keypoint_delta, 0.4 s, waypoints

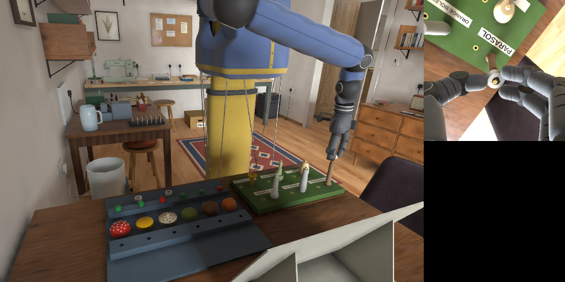R 471 392 875, 4 100 6, 61 -7 79, 16, tips 0 -21 157, 15 18 160, -15 17 160. Base. Camera 1293, 1 36 93, 100 -3 0

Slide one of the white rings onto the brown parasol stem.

R485509486532499531526490523t500502500i500499499m500499499 B500500500
